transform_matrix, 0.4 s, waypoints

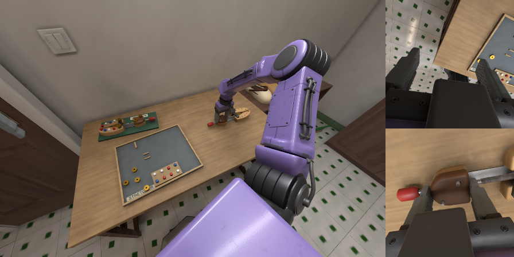R 443 -546 43, 0 0 -100, -26 -97 0, 61. L 600 240 317, 0 0 -100, 0 -100 0, 94. Base. Head -39 49. Camera 111 -49 598, 51 -42 -75, -63 -78 0
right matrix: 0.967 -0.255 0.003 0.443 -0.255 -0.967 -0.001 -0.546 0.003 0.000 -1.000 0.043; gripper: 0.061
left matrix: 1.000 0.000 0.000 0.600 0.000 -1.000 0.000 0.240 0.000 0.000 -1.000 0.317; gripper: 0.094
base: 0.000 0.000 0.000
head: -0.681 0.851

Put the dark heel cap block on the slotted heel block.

right matrix: 0.967 -0.256 0.003 0.443 -0.256 -0.967 -0.001 -0.545 0.004 0.001 -1.000 0.042; gripper: 0.072
left matrix: 1.000 0.000 0.000 0.600 0.000 -1.000 0.000 0.240 0.000 0.000 -1.000 0.316
head: -0.680 0.851
